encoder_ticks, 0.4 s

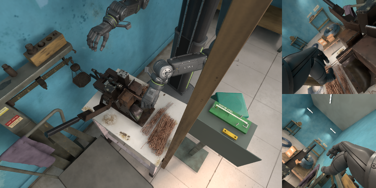R joints 2 12 -21 118 -6 -38 17, 537 -83 371, 64 18 -75, 72 20 67, 35, tips 12 15 105, 18 63 106, 3 63 105, -10 64 102, -23 65 92. L joints 7 19 -24 97 -3 -66 41, 500 197 175, -1 0 -100, -98 -21 1, 9, tips 14 -24 90, 15 -55 91, 5 -36 62, -8 -34 56, -18 -33 50. Torso joints 945. Base. Camera 771 460 925, -33 -38 -87, -73 69 -2
2067,2185,1808,3396,1984,1617,2245,35,12,15,105,18,63,106,3,63,105,-10,64,102,-23,65,92,2125,2268,1780,3151,2016,1294,2513,9,14,-24,90,15,-55,91,5,-36,62,-8,-34,56,-18,-33,50,945,0,0,2048

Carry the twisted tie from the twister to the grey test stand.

2067,2185,1808,3396,1984,1617,2245,36,12,15,104,18,64,105,3,63,105,-10,63,102,-23,65,92,2124,2267,1779,3148,2013,1300,2515,3,14,-29,90,15,-50,91,5,-36,63,-8,-34,56,-18,-33,50,945,0,0,2048
